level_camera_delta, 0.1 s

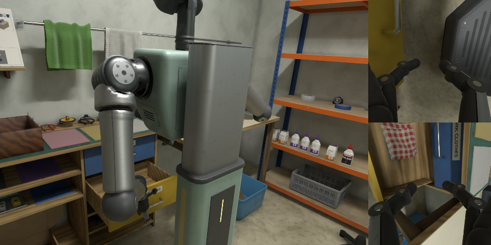R -93 481 1259, -60 71 36, -48 -69 55, 41, tips 0 -30 145, 23 102 129, 0 28 147, -23 103 129. L -157 778 990, 3 94 34, 64 24 -73, 29, tips 0 24 145, 23 -101 131, 0 -23 147, -23 -101 131. Base. Camera 1286, 2 29 96, 100 -6 0

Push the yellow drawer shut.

R500500500500500500499t500500500i500500500m500500500r500500500 L494504508501500501499t500500500i500498498m500500500r500497497 B500500500
